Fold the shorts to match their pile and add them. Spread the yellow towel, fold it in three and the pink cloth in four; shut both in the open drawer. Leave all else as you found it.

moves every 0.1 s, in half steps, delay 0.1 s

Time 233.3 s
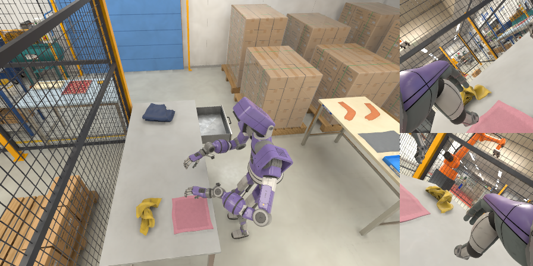C543 R483830508458588477424452456056t515511624i521582625m504583625r488583622e586817562 L488822440451587508584550481057t515489624i521418625m504417626r487417622e589782383

R481482465510498482500t500498500i500501500r500501500 L473470430496508481500t500501500i500499500m500499500r500498500
R482478463510498484500e438488475 L472464428496508481500
R483484465508498483500i499501500m500501500r500501500e435482489 L473468432498508481500i500499500
R482484469508498485500e439480488 L474468436498506483500
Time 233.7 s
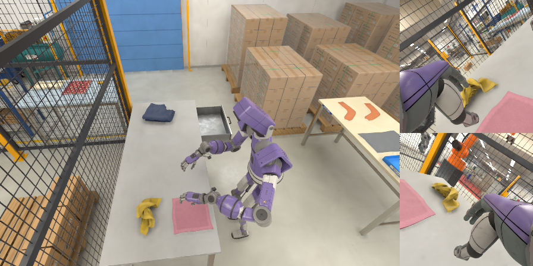C543 R480826500471594483419467452058t515510624i522583625m504583625r488584622e573815555 L482815424464593508589537474059t515490624i521417625m504416625r487416622e584765376

R485484474507498487500i500501500e447478490 L477472448499506487500
R490488479506500491500e458480496 L484480461498504489500
R493492486504500493500e469484501 L490486473500502492500
Re483492502 L495492487499502496500
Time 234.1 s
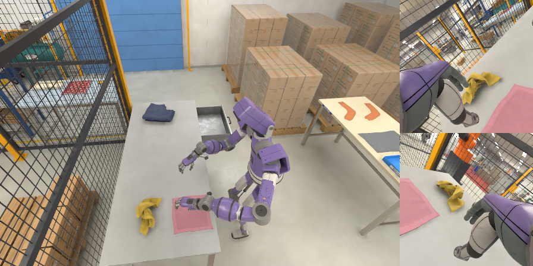C543 R477823495480597489417477450059t515509624i521584625m504584625r488584622e562811553 L477809412474596508591528470059t515490624i521416625m504416625r487415622e580756375

hold
hold
hold
B501500500
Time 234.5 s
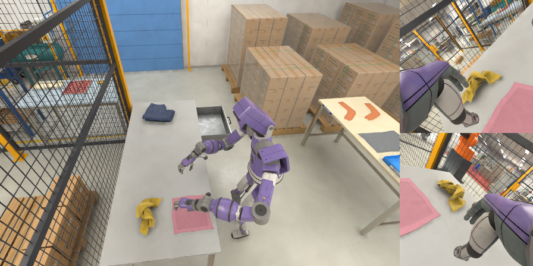C543 R476823494482598489416479449059t515509624i521584625m504584625r488584622e560810553 L477808411475597508592526469059t515490624i521416625m504416625r487415622e580755375

B508502499
B522505499
B536509498
B548511497
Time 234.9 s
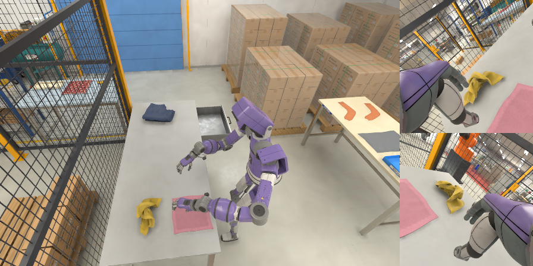C543 R472822493481598489416478450059t515509624i521584625m504584625r488584622e556810552 L472807409475596508591526469059t515490624i521416625m504416625r487415622e576755374

B554512497
B555512497
B551512497
B543510497
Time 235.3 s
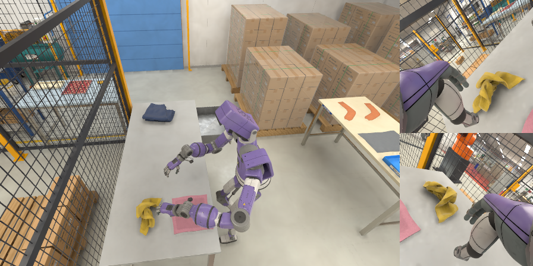C543 R448823486482598489416479450059t515509624i521584625m504584625r488584622e535810545 L447808402476597508591526468059t515490624i521416625m504416625r487415622e553755367

B529507498
B514503499
hold
hold
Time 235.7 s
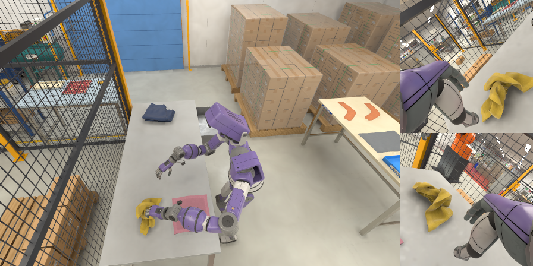C543 R437823482482598489415479451059t515509624i521584625m504584625r488584622e522810540 L435809399476597509591526467059t515490624i521416625m504416625r487415622e538755362

hold
hold
hold
hold
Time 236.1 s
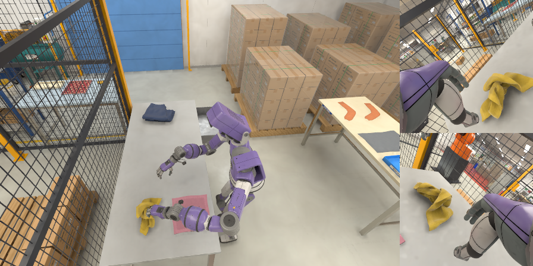C543 R438823483482598489416479451059t515509624i521584625m504584625r488584622e522810541 L437808399476597508591526468059t515490624i521416625m504416625r487415622e539755362

hold
E502500
E512500
E523500
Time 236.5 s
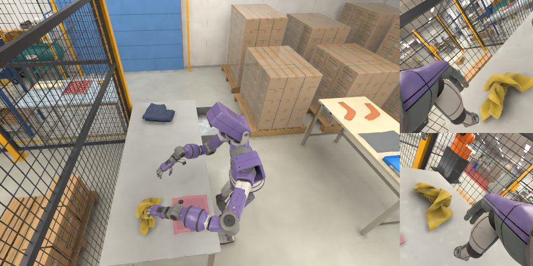C543 R438823483482598489416479451059t515509624i521584625m504584625r488584622e522810541 L437808399476597508591526468059t515490624i521416625m504416625r487415622e539755362

E525500
hold
hold
hold
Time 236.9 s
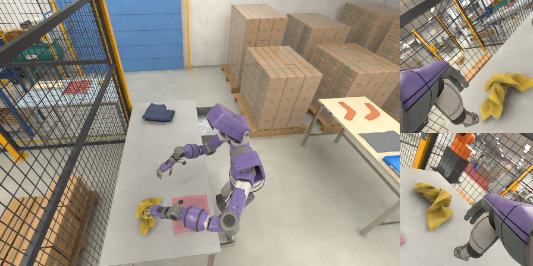C543 R438823483482598489416479451059t515509624i521584625m504584625r488584622e522810540 L437808399476597508591526468059t515490624i521416625m504416625r487415622e539755362

hold
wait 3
R502510501 L500510500e500514500
R502530501501500496500e499524504 L502532501501500496500e501544498
R504550501e494544504 L504552501e499572496
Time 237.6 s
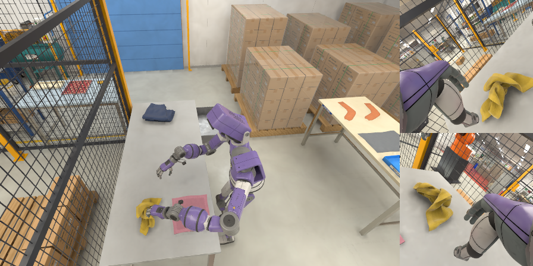C543 R438824483482598489416479451059t515509624i521584625m504584625r488584622e522811541 L436809399475597508591526468059t515490624i521416625m504416625r487415622e539756362

R503556499501500498500e494556506 L502558501e502582494
R500552500e494558506 L499552497e502580494
R498540499e492554504 L499538497e501570496
R496530499499500504500e491550503 L498528499499500502500e503562497
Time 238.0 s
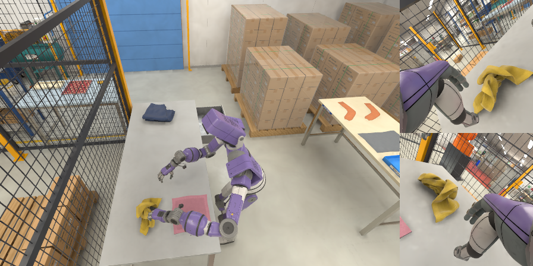C543 R439836483484598490415481451059t515509624i521584625m504584625r488584622e521821542 L437822399478597509592524468059t515490624i521416625m504416625r487415622e539773361

R496522499e487546502 L498520499499500502500e503560497
R497510501499500502500e483540501 L498510499499500502500e503554499
R497494501e487520500 L498496499499500504500e502532501
R498494499499500502500e496502501
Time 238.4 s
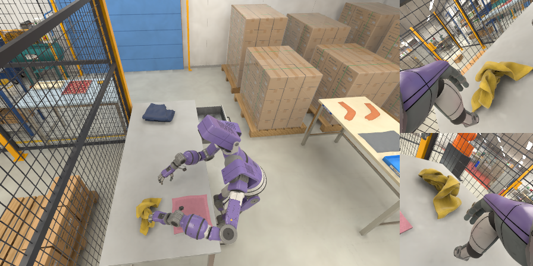C543 R438841483482598489415479451059t515509624i521584625m504584625r488584622e519832542 L437826399477597509591525468059t515490624i521416625m504416625r487415622e540786361

hold
hold
hold
R499502497501496498500
